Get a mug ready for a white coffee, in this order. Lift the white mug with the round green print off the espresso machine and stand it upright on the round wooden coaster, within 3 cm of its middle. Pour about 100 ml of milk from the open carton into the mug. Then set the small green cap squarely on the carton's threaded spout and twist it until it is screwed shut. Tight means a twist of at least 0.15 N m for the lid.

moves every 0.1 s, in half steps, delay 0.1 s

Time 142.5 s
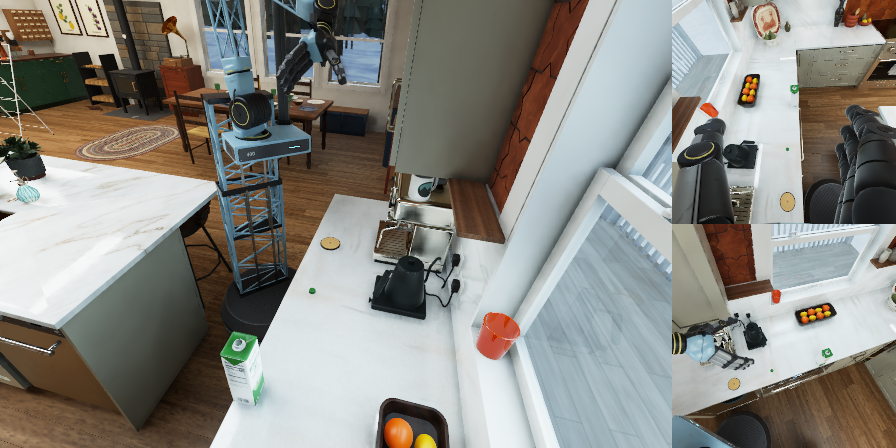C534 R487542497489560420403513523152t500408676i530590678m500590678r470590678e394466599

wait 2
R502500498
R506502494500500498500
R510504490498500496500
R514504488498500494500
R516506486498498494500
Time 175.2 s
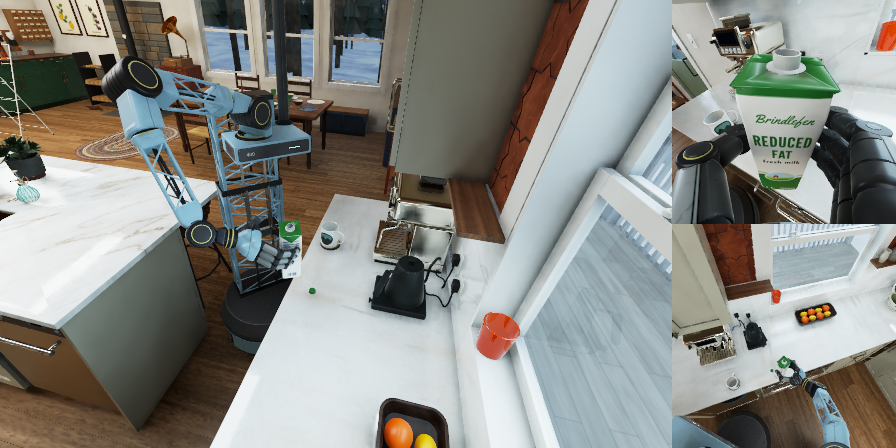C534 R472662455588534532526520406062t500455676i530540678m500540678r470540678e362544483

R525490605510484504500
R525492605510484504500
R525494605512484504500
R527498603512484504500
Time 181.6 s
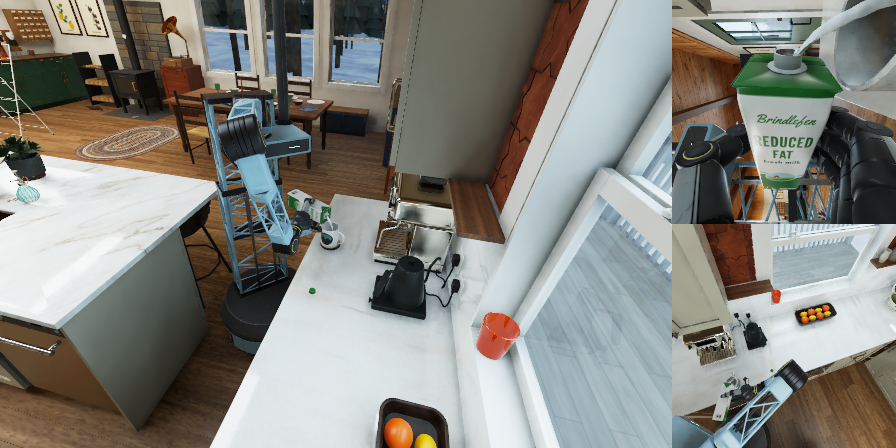C534 R483687551531497595495600505062t500455675i530540678m500541678r470541678e440576465

hold
hold
hold
hold
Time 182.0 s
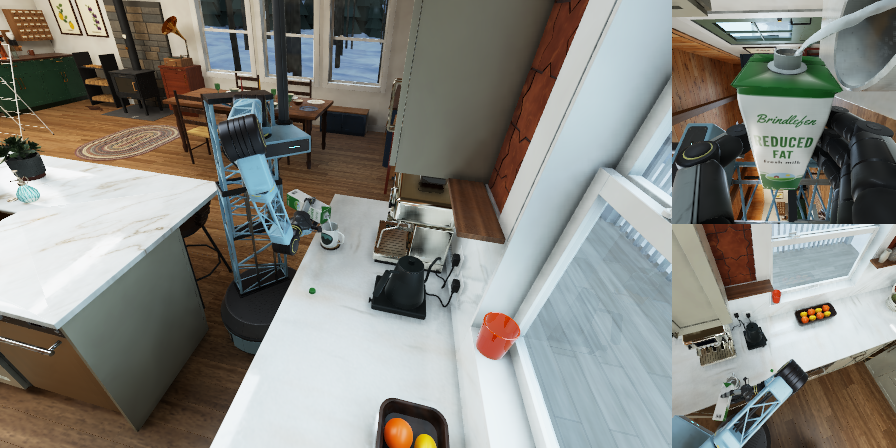C534 R483687551531497595495600505062t500455675i530540678m500541678r470541678e440576465

hold
hold
hold
hold
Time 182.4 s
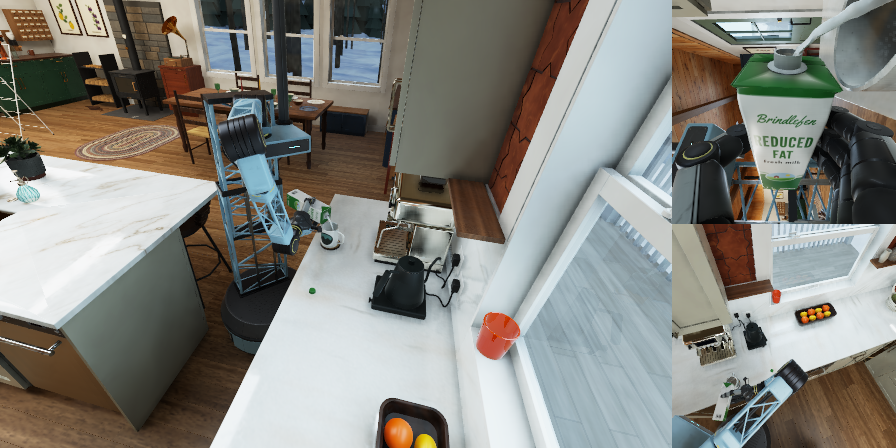C534 R483687551531497595495600505062t500455675i530540678m500541678r470541678e440576465

hold
hold
R500500502494500496500
R502504502488500490500
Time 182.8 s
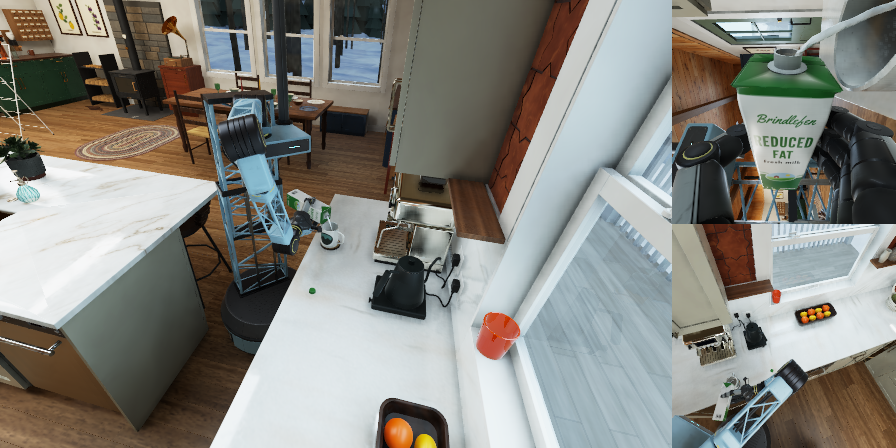C534 R483687551531497595495600505062t500455675i530540678m500541678r470541678e440576465

R500506500486500484500
R498508500485500480500
R496506500481500475500
R496504502477500471500
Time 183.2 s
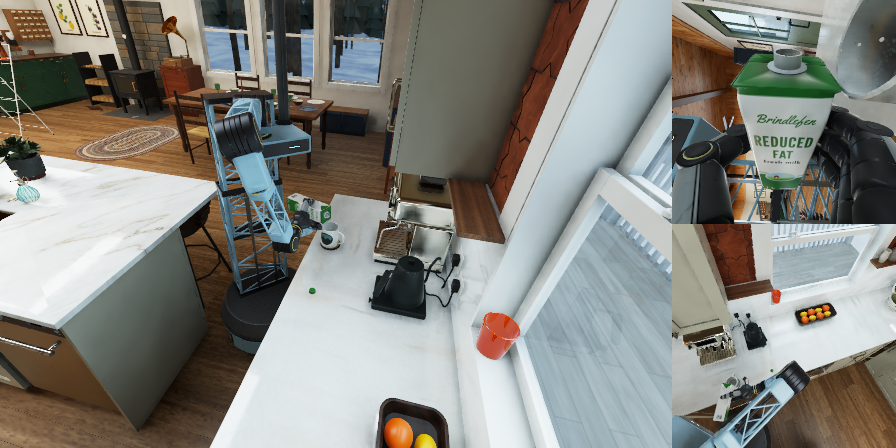C534 R484689551531503595507600494062t500455675i530540678m500541678r470541678e436575464

R498500502477500471500
R498494502477500473500
R498488498477500473500
R500480496477502473500
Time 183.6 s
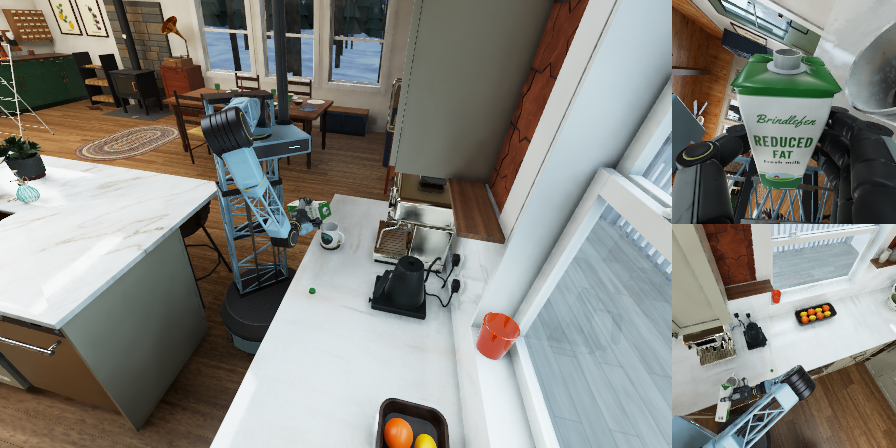C534 R483689552533513593529593477062t500455675i530540678m500541678r470541678e429571464

R504468490479504473500
R508454484479508475500
R515442476477510475500
R519432470477512477500
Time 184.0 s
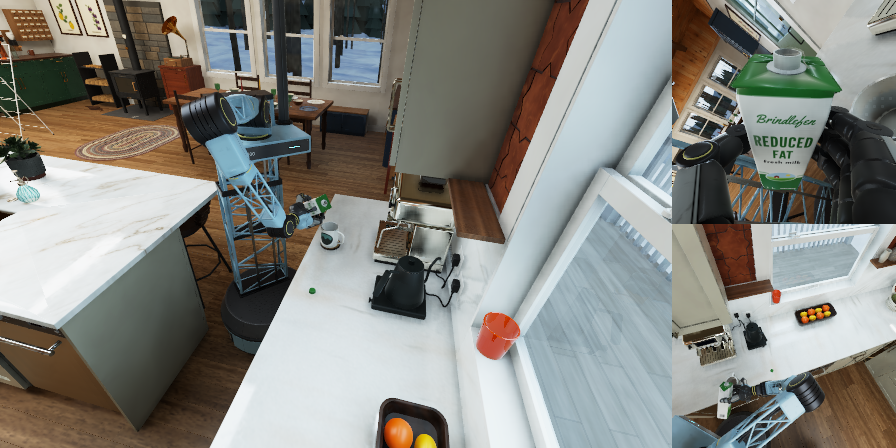C534 R484683549540522589546579460062t500455675i530540678m500541678r470541678e416562465

R519426466479516477500
R519426464479516477500
R515432458481516477500
R511442448483516480500
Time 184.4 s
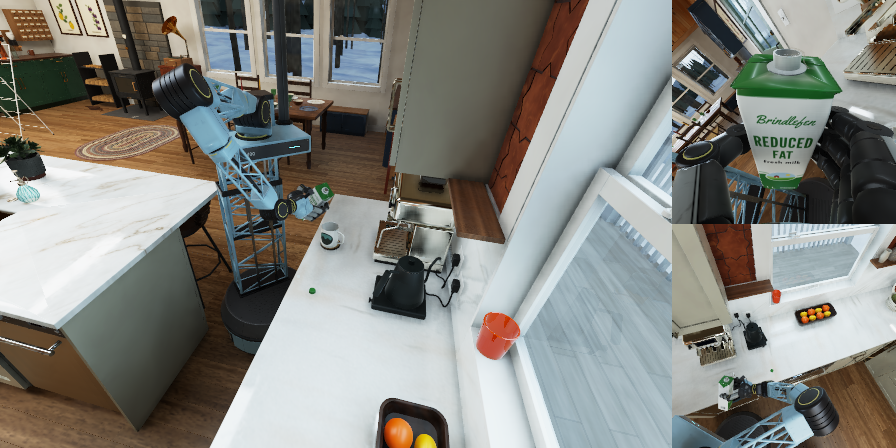C534 R489669542553530579554560441062t500455675i530540678m500541678r470541678e400546470

R502458434484516484500
R492476418486516490500
R485488404490516492500
R479496395492514494500
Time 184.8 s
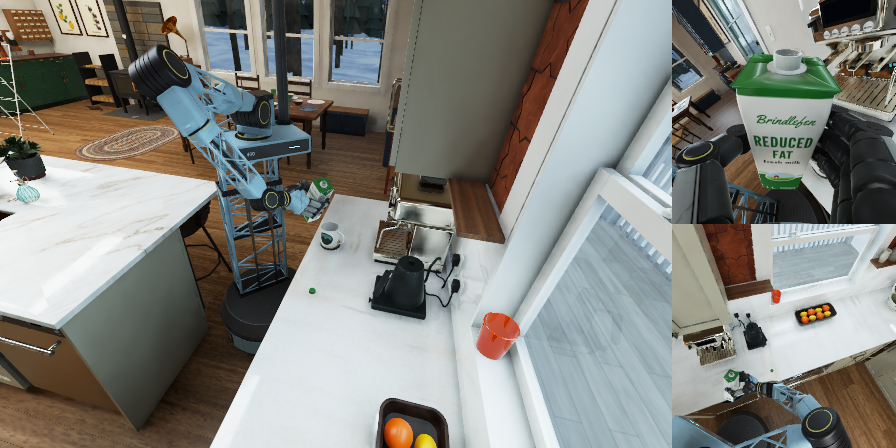C534 R490660528565533568553544428062t500455675i530540678m500541678r470541678e385538477

R477498393492514494500e466498513
R477500395492516496500e466500513
R479500395492516496500e470506509
R479500395492516494500e472508507
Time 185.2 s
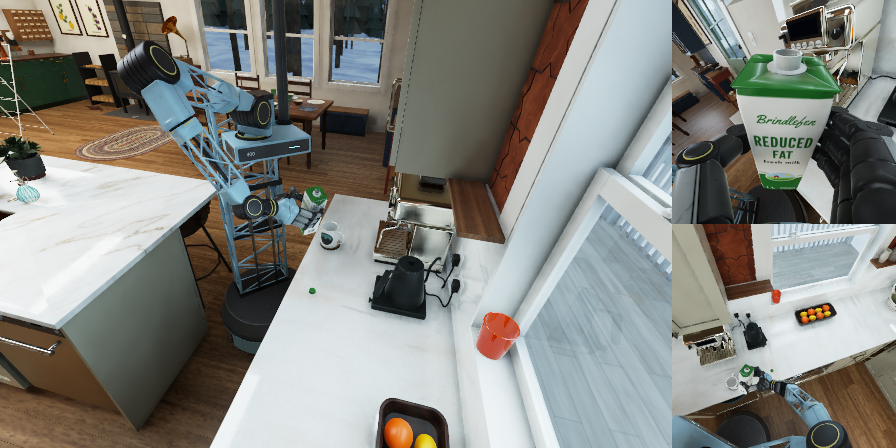C534 R485660502575534557546536419062t500455675i530540678m500541678r470541678e374538480

R479500395490514494500e472512505
R477500395490514496500e472514505
R477498395492516496500e472516505
R479500395492516496500e478520501
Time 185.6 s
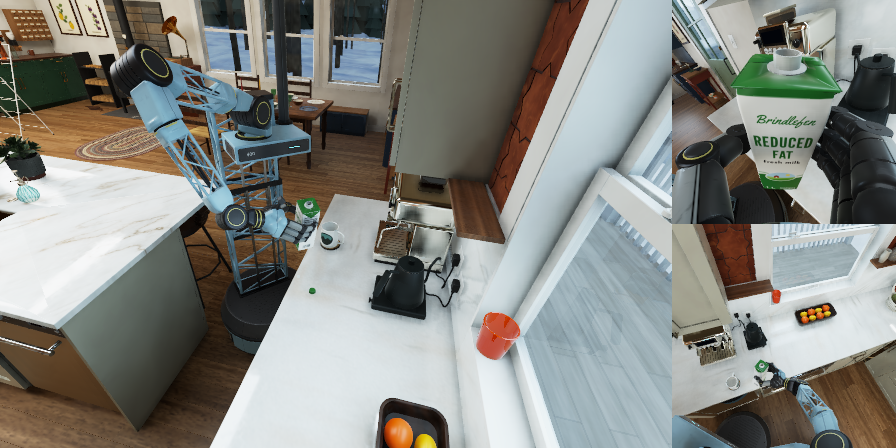C534 R481660481581534548540529413062t500455675i530540678m500541678r470541678e370540481

R479504395490516496500e484524498
R479508395490516496500e484528496
R479514397492516498500e486534494
R479518399494516500500e492536490
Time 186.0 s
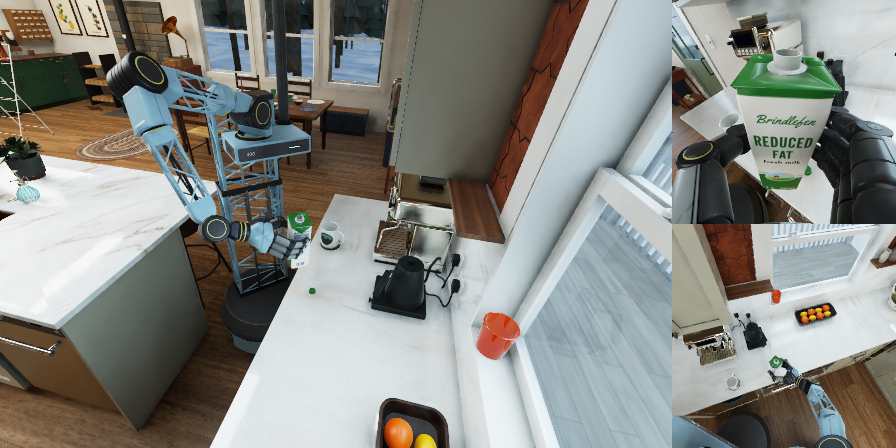C534 R477661458587534536530521407062t500455675i530540678m500541678r470541678e366545481

R481522397494516500500e494540488
R481522397492518500500e494542488
R479524399492518500500e496542488
R479524399492516500500e502542486
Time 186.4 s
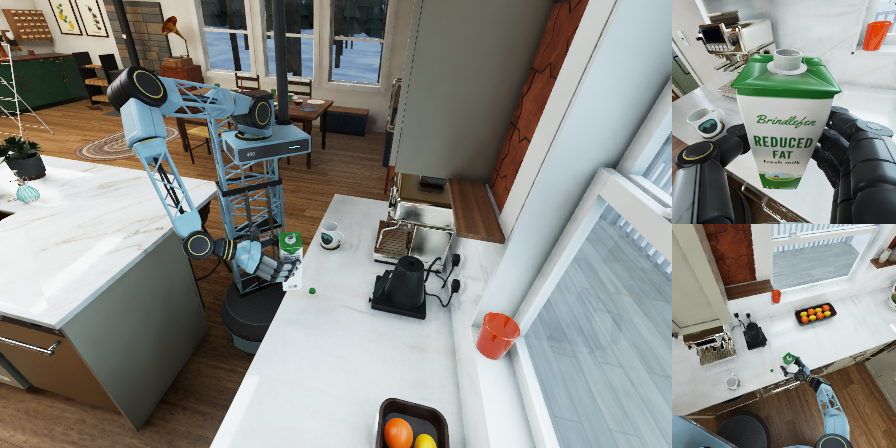C534 R472667433591535523519516403062t500455675i530540678m500541678r470541678e365556477

R481524397494516500500e506546484
R481524397494518500500e504548486
R481522397492518500500e508550484
R479522397492518500500e512550484
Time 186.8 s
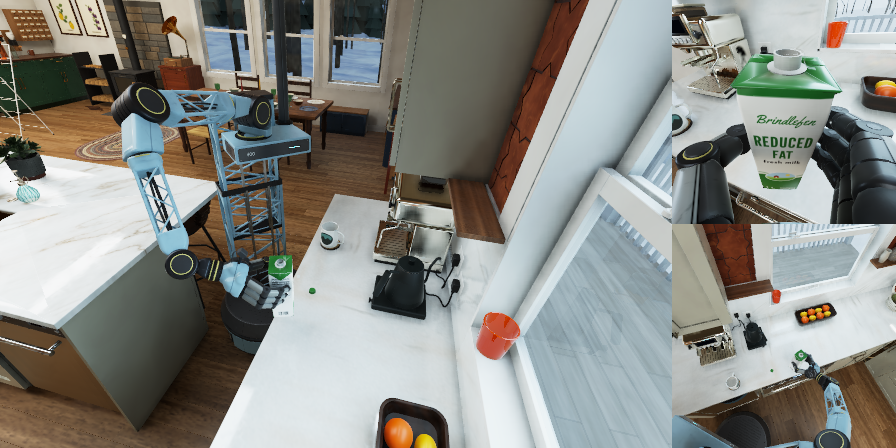C534 R467673410593536511508511401062t500455675i530540678m500541678r470541678e367567474

R481522397492518500500
R483524399492516500500
R481522399492516500500
R481524399492518500500
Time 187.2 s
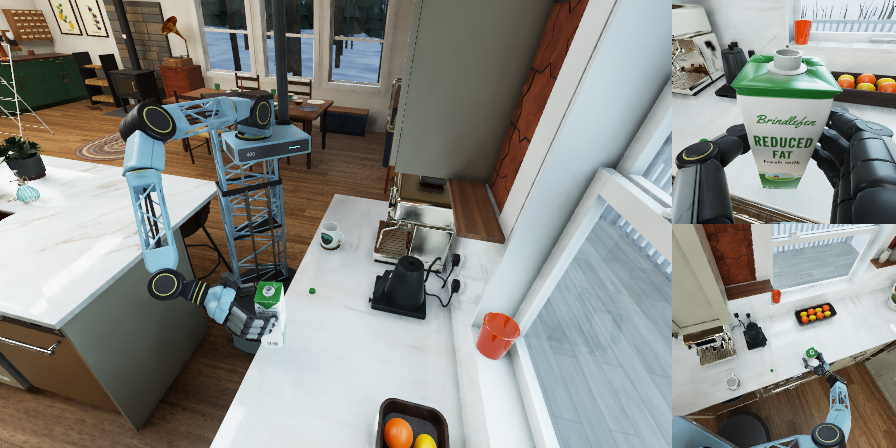C534 R463678390594535501498506400062t500455675i530540678m500541678r470541678e370576471

R484524410494516500500
R488526424494514500500
R493526448496510500500
R495526468498508500500
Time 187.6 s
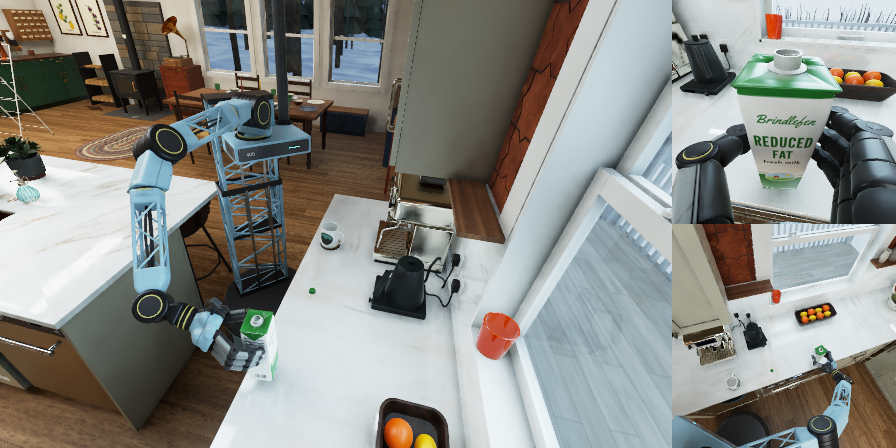C534 R459685369593535489488502401062t500455675i530540678m500541678r470541678e377593468

R498518486
R500510496
R502504500
R500498500498502500500
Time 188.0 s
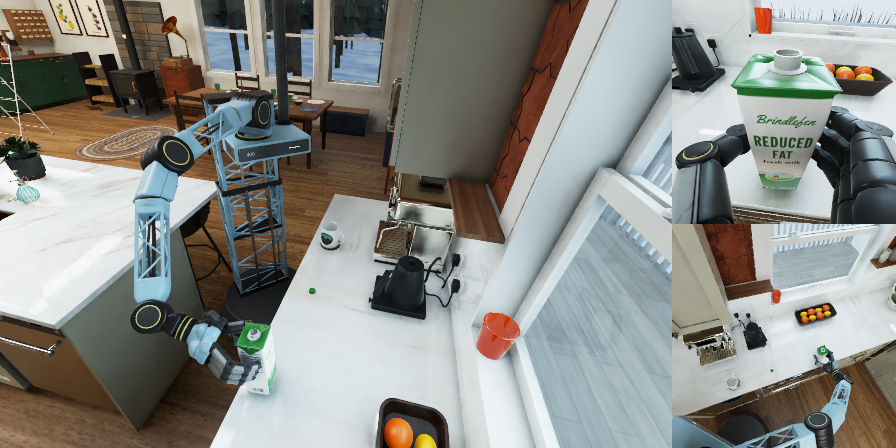C534 R459689366593535487486501401062t500455675i530540678m500541678r470541678e379597468

hold
hold
hold
hold
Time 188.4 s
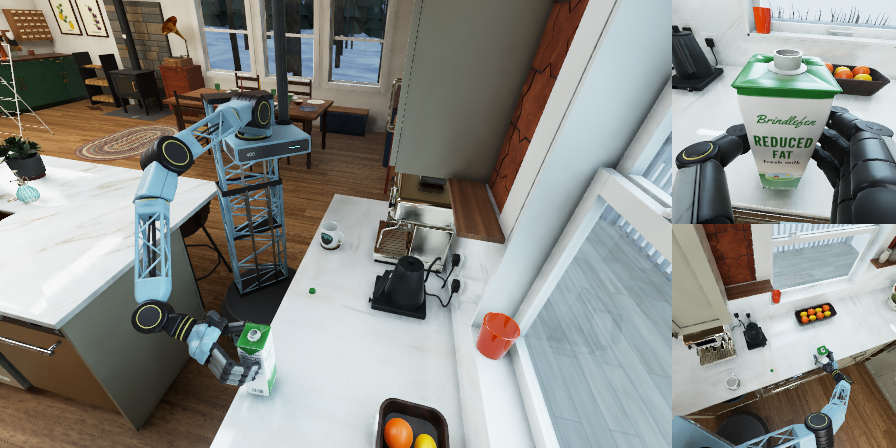C534 R459689366593535486485500401062t500455675i530540678m500541678r470541678e378597468

R500498502
R500502502
R502506502
R502508502500498498500
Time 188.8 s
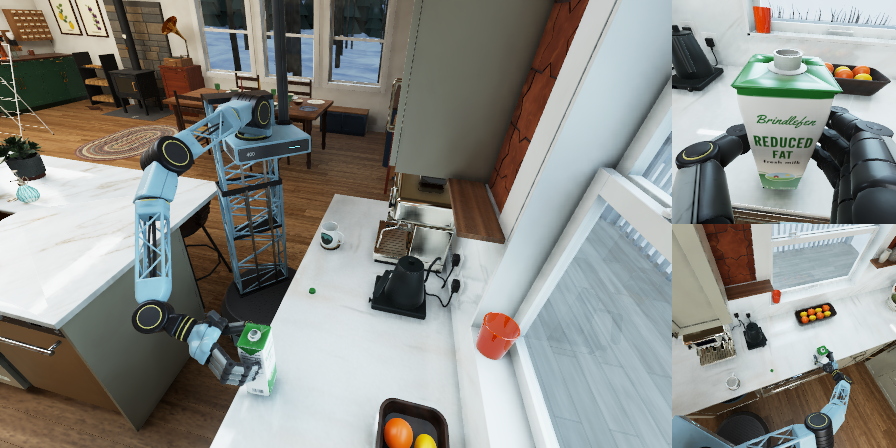C534 R459690366593535486485500401062t500455675i530540678m500541678r470541678e378597468

R500508500
R500508500
R500506502
R498496502
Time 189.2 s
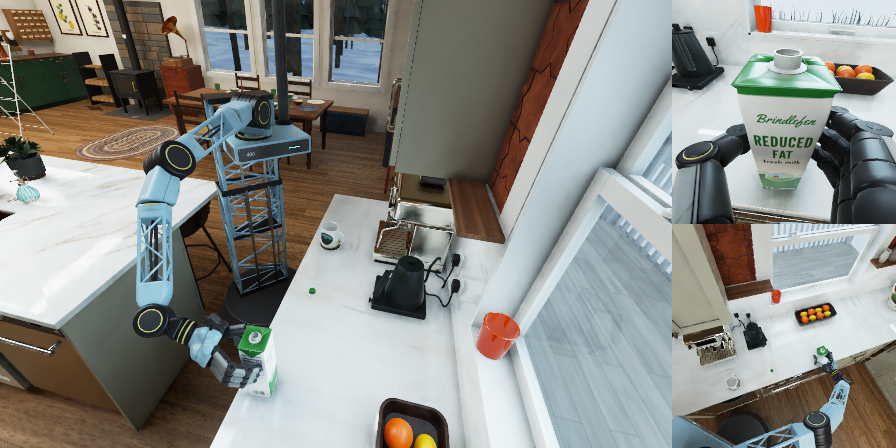C534 R459692366593534487486501401062t500455675i530540678m500541678r470541678e380601468

hold
hold
hold
hold
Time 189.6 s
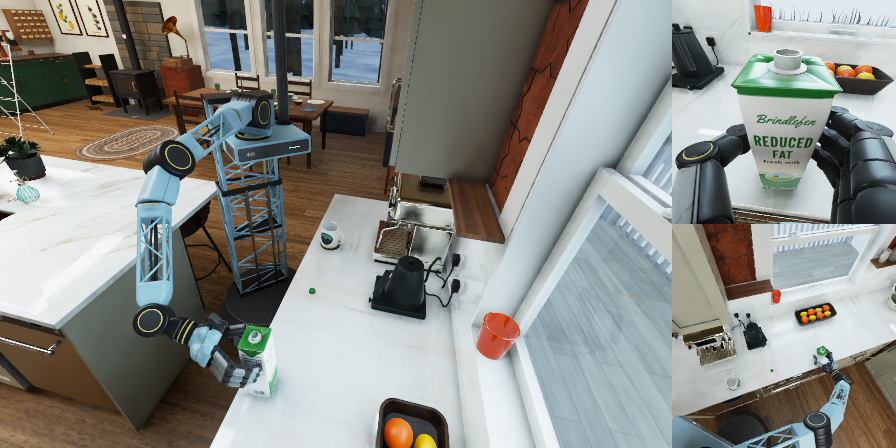C534 R459692366593534487486501401062t500455675i530540678m500541678r470541678e380600468

hold
R500498500t500523496i500489499m500487498r500489499
Rt500505503i500509504m500500503r500509503
Rt500485507i500540502m500522505r500540502
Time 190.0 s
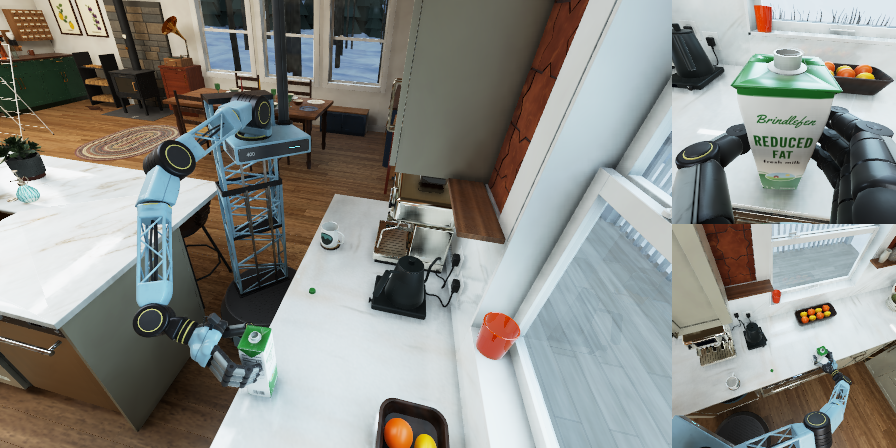C534 R459692366593534487486501401062t500455675i530540678m500541678r470541678e380600468

Rt500461503i500573485m500536502r500572486
Rt500455498i500565480m500539498r500565480
Rt500466494i500543478r500543478
Rt500484495i500518487m500516496
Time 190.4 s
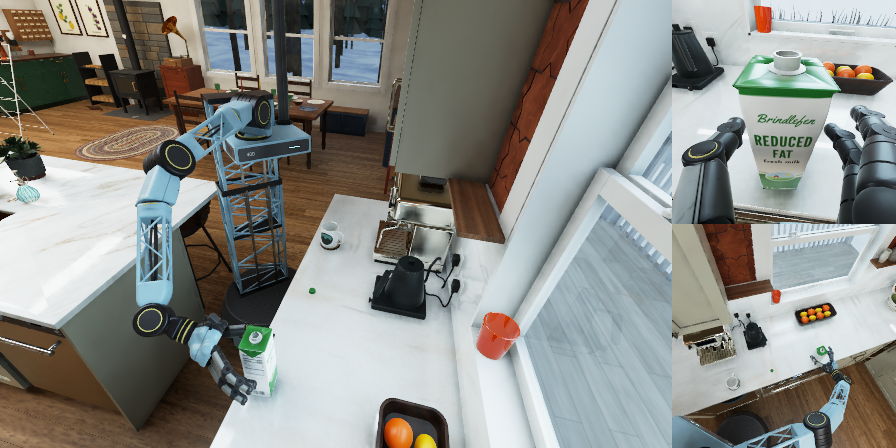C534 R459691366593534487486501401137t500419680i530611667m500579681r470611667e380600468

Rt500492497i500509493r500509493
hold
R496500502500500502500t500500499m500498500
R484498504t500505500m500493500
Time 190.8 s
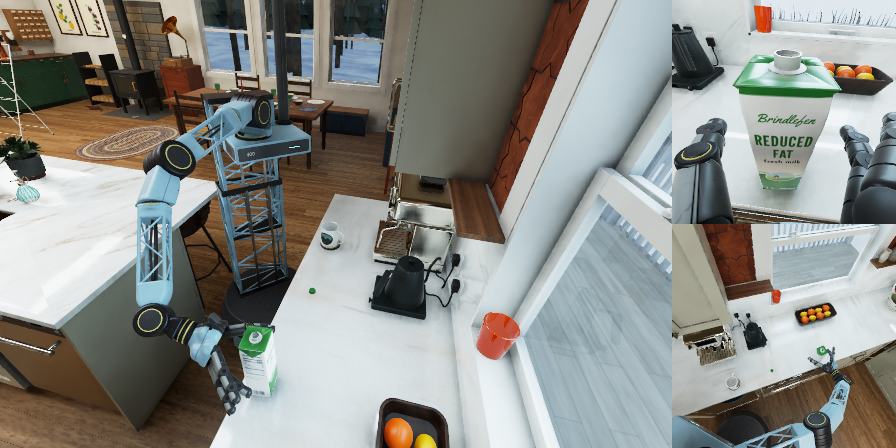C534 R459692366593534487486501401152t500408676i530625657m500590678r470625657e379600468

R464494507500498504500t500509500m500490500
R438490510502498508500t500510500m500490500
R420486512502496512500t500510499m500490499
R412482516502496514500t500508499m500490499
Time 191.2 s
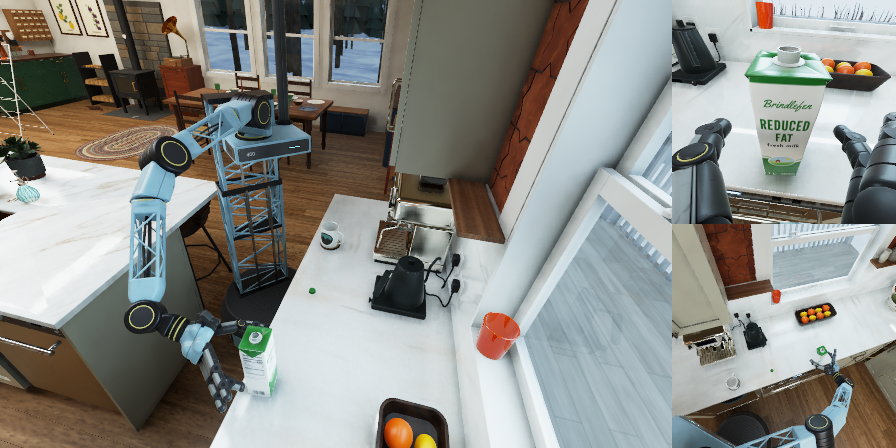C534 R451691367592537487486501401138t500417676i530625657m500579678r470625657e376597469

R421478524502494516500t500507500m500490500
R445468537499490520500t500506500m500490500
R473456553499488524500t500507500m500489500
R498446570501486530500t500508500m500488500e477376523
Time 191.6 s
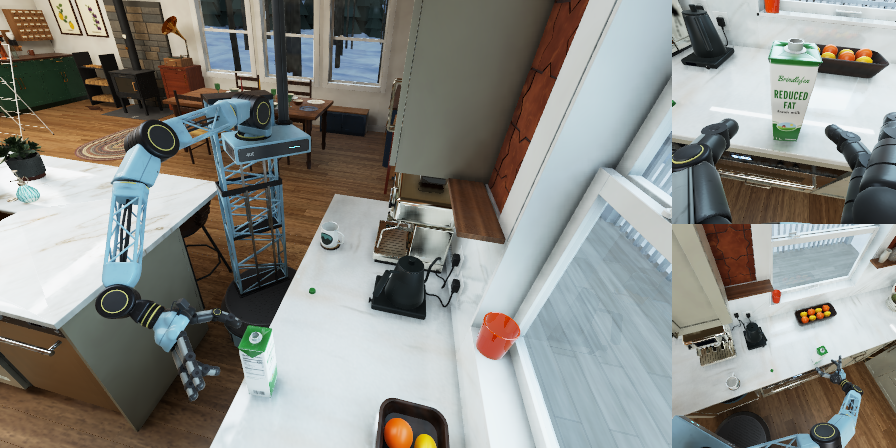C534 R434685374586550492491499400114t500427676i530625657m500564678r470625657e368577472

R512438578501486532500t500508499m500489500e473374533
R518434583499484532500t500508499m500489500e481376538
R520434583499484534500t500509500m500489497e491382540
R520438579501484532500t500509500m500488491e501394538
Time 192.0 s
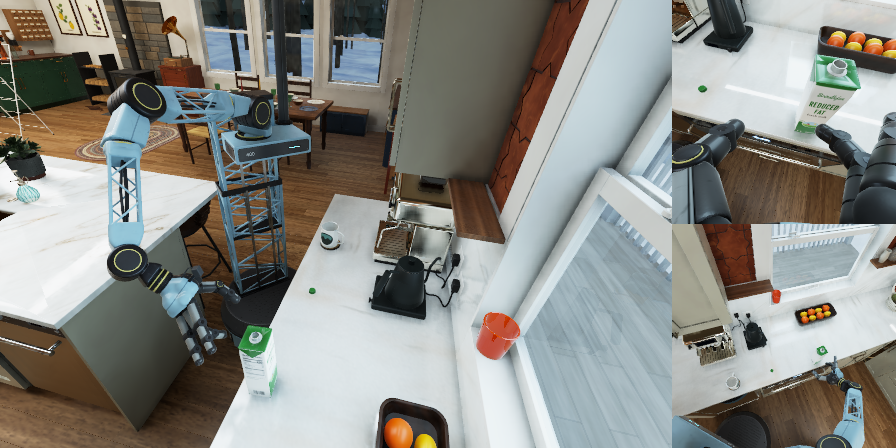C534 R436672391574568499501497400091t500436676i530625657m500551678r470625657e362550481

R520440575501484530500t500510500m500488487e519398535
R520442573501484530500t500510500m500490486e543392531
R522446575501482530500t500509499m500496492e563390532
R528462571497480528500t500510494m500497495
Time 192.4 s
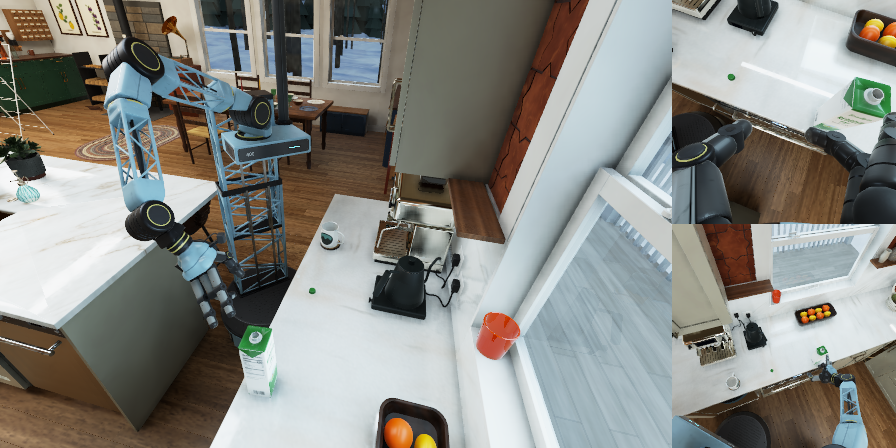C534 R439662405559581505510498401067t500445676i530625657m500536665r470625657e365533486

R536486565495476524500t500511489m500497498
R543516553494470518500t500511485
R549540545494468514500t500510487
R553552541492466514500t500507496i500499501m500496499
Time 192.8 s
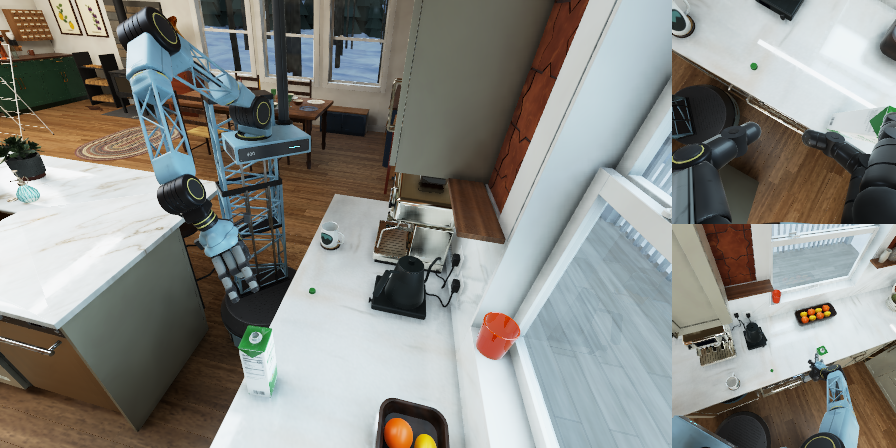C534 R445659420543590509528497404050t500459666i530625657m500532660r470625657e378519490

R551554541490466512500t500495505i500500499m500500501
R551552541490466512500t500497501i500500499m500500501
R551552541490466512500t500501497i500501499
R551554541490468512500t500504496m500499499
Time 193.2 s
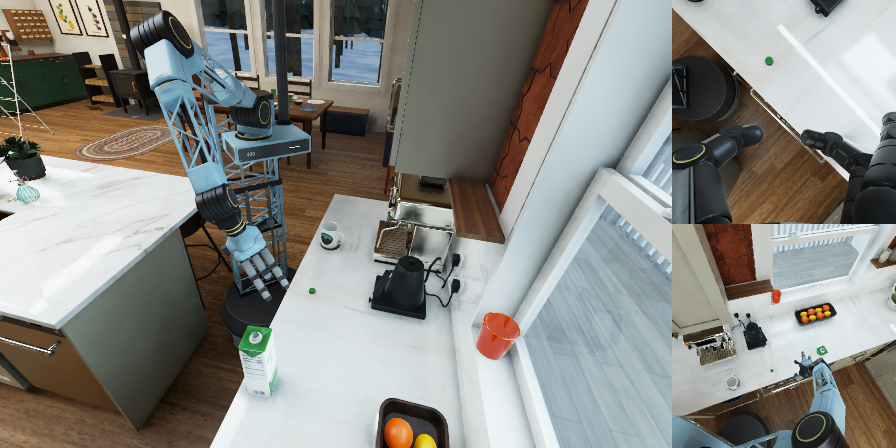C534 R457672430531594513554494416046t500462662i530624657m500531660r470625657e393521484

R551554541490468512500t500506498i500497503m500490496r500497502
R551552541490466512500t500501499i500499501m500501500r500499500
R551554541488466512500t500500499r500501499
R551554541488468512500t500500499
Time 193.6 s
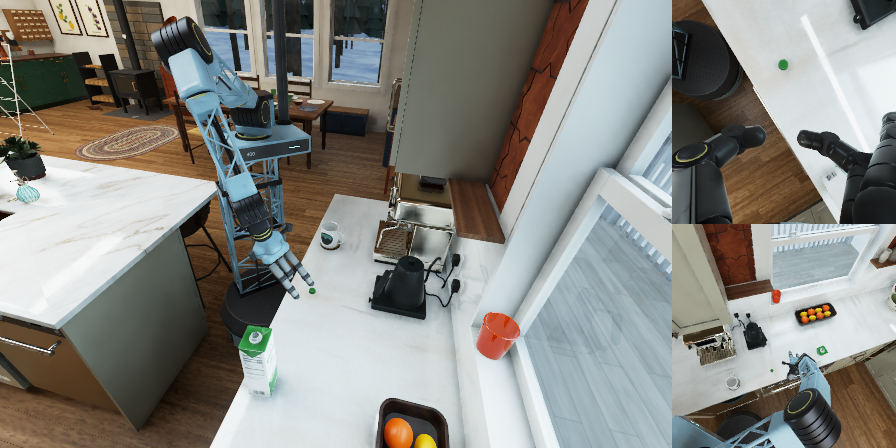C534 R466682438521597512572493431037t500466659i530623658m500526658r470622659e405523481

R551552543490468512500i500501499
R551552543490466512500
R551554543488466512500
R551554543488468512500
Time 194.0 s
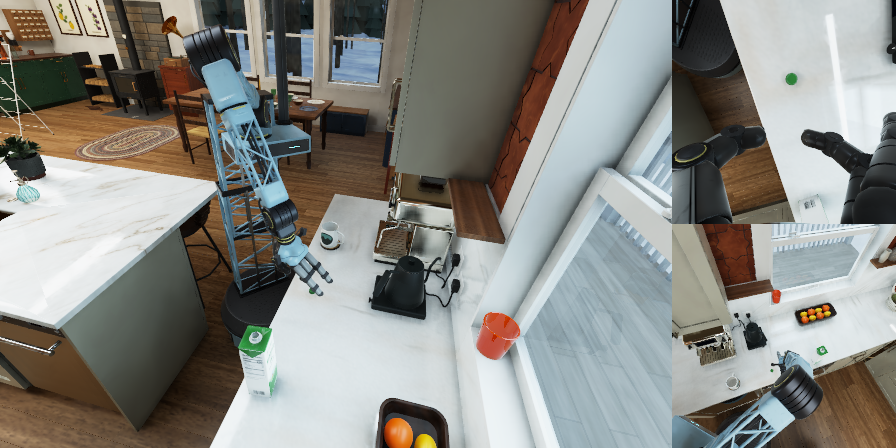C534 R477694447511599509587495452042t500466658i530624657m500532660r470625657e425526479

R549552541490468512500
R541554535490470510500
R531554527492472508500
R520550517494476504500
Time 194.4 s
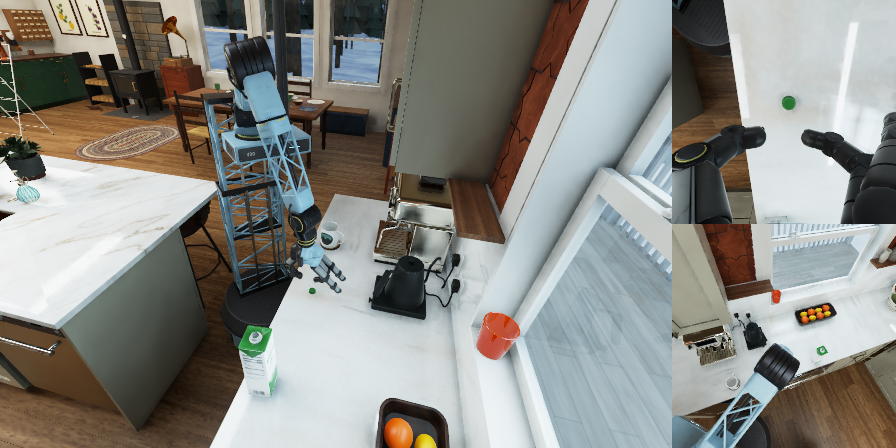C534 R487707455502600503597499474042t500466658i530625657m500532660r470625657e449531481

R508548508498482502500
R502538500498488500500
R500526500500492500500
R500512502500496500500
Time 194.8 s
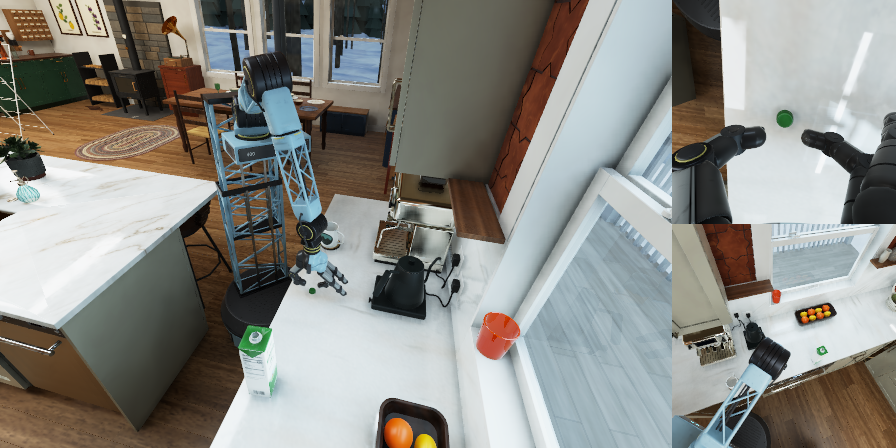C534 R489717457500600500599500488043t500466658i530625657m500532660r470625657e458539481

hold
hold
R500500500
R502502500
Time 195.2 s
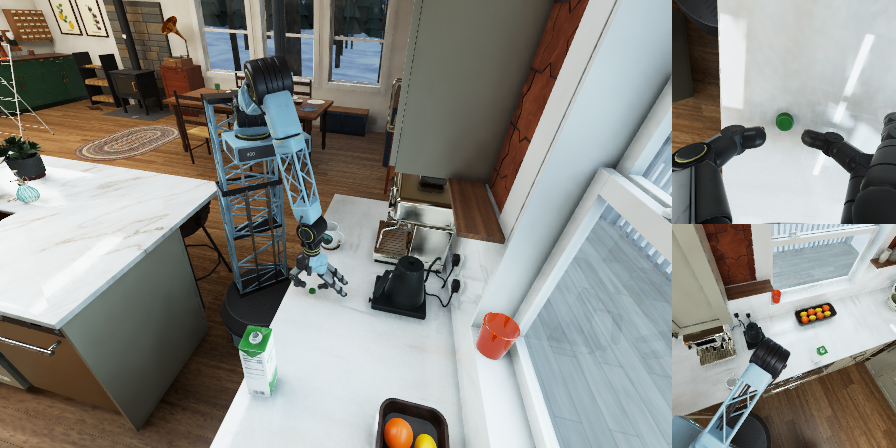C534 R489718457500600501600500490043t500466658i530625657m500532660r470625657e458540480

R502506502
R502508504498498500500
R504508506
R504508504
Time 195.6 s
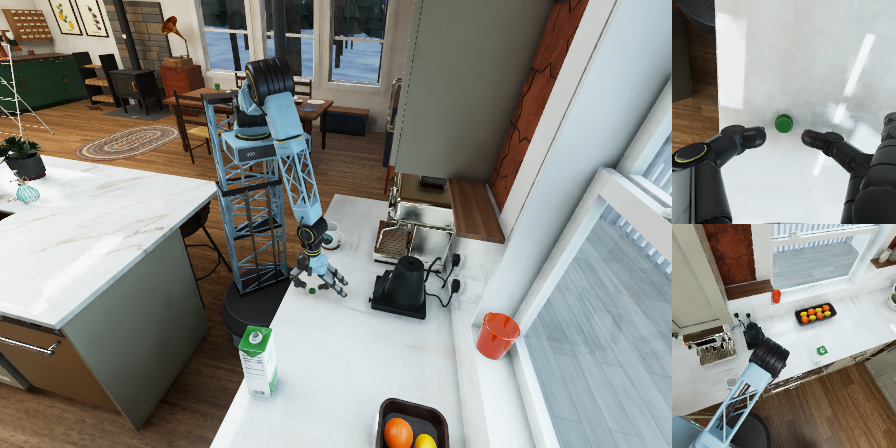C534 R490720458500600500600500491043t500466658i530625657m500532660r470625657e461541481

R502510502
R500510500
R500508500
R500508500
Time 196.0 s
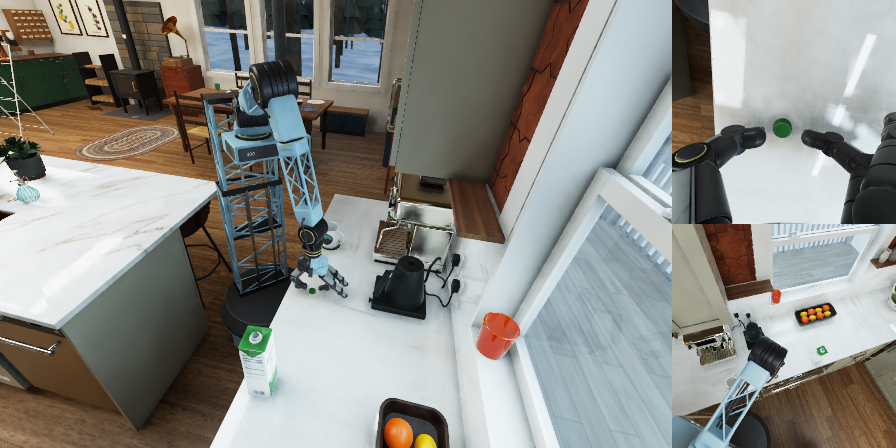C534 R490722458500600500600500491043t500466658i530625657m500532660r470625657e462542480

R500510500
R500512500
R500510500
R500510502
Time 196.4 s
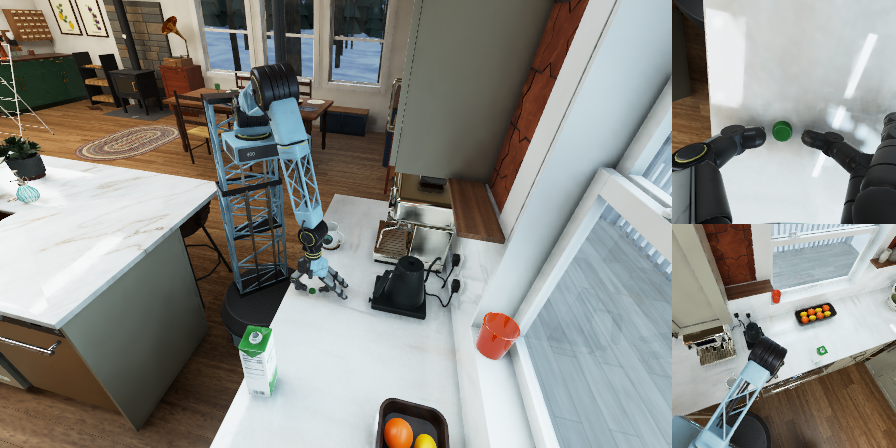C534 R490724458500600500600500491043t500466658i530625657m500532660r470625657e462545480

R500510500
R500510500
R498498500
Rt500500501
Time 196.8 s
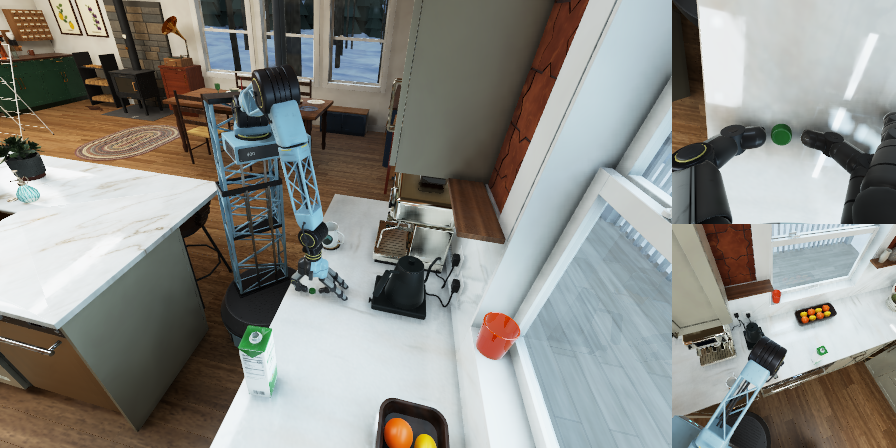C534 R490725459500600500600500491042t500466657i530625657m500531659r470625657e463545480

hold
hold
hold
hold
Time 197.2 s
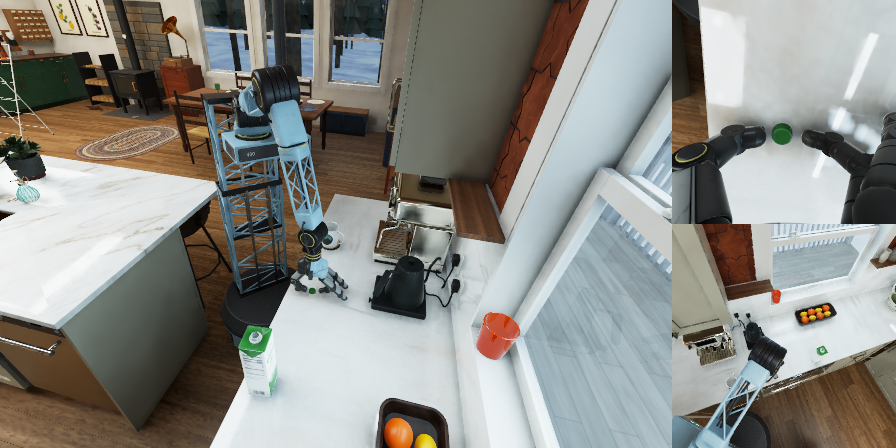C534 R490725458500600500600500491043t500466658i530625657m500532660r470625657e463545480

Rt500504500m500497500
Rt500506500m500495500
Rm500495500
Rt500504500m500495500
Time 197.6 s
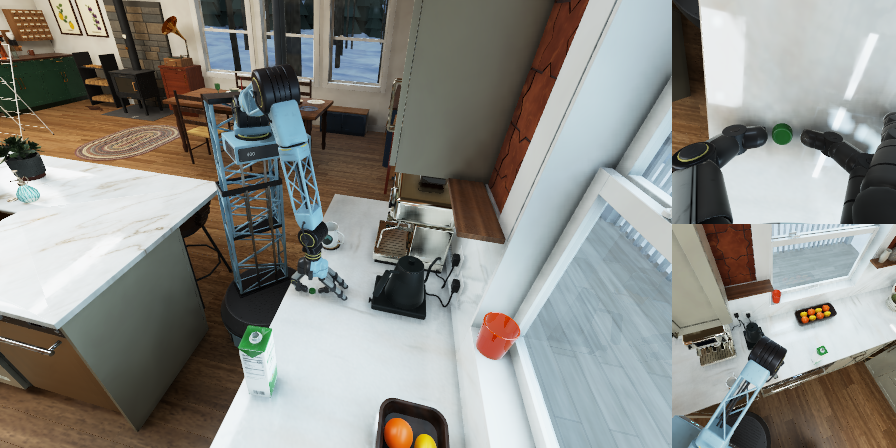C534 R490725458500600500600500491036t500470658i530625657m500529660r470625657e463545480

Rt500503500m500495500
Rt500503500m500495500
R500502500t500503500m500495500
Rt500503499m500495500
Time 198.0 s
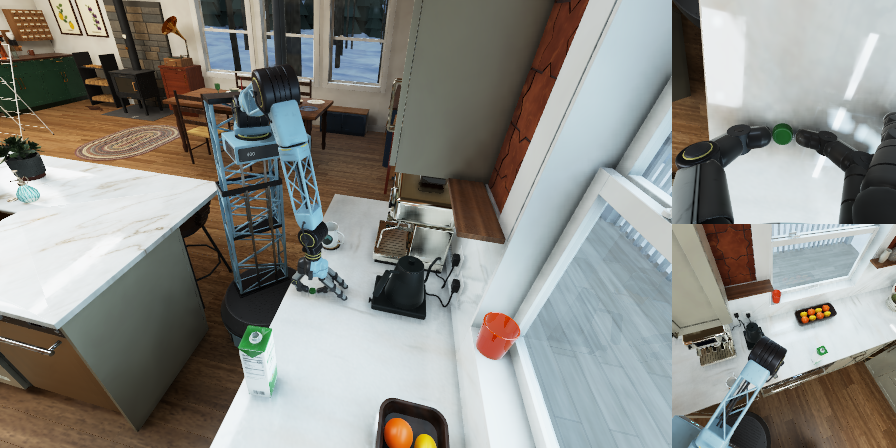C534 R490725458500600500600500491027t500473658i530625657m500523660r470625657e463545480

Rt500504500m500495500
Rt500500499i500499501m500498499r500499501
Rt500501498i500494505m500496497r500495504
Rt500502498i500493506m500495497r500493506
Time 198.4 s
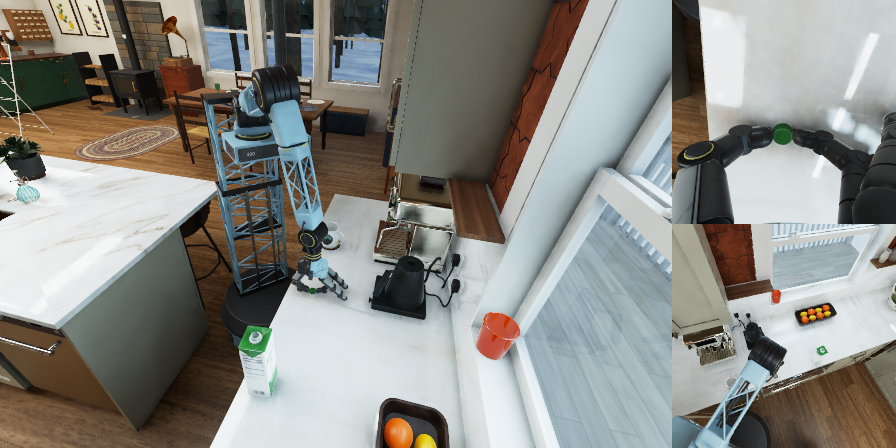C534 R490725458500600500600500491024t500474658i530624657m500521660r470624657e463545480

Rt500504499i500492506m500494498r500493506
Ri500492506r500492506
Ri500492506r500492506
Ri500492506r500492506
